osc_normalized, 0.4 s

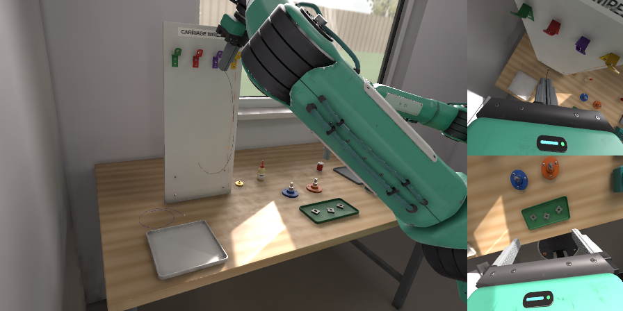R 571 86 1002, 0 0 -100, 0 -100 0, 110. L 639 487 1255, 37 27 -89, 46 -88 -8, 1. Camera -126 730 1326, 86 -33 -38, -33 -94 8

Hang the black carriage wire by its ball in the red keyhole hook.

[0.000, 0.000, 0.000, 0.000, 0.000, 0.000, -1.00, 0.048, 0.001, 0.140, 0.046, -0.105, -0.296, 0.92]
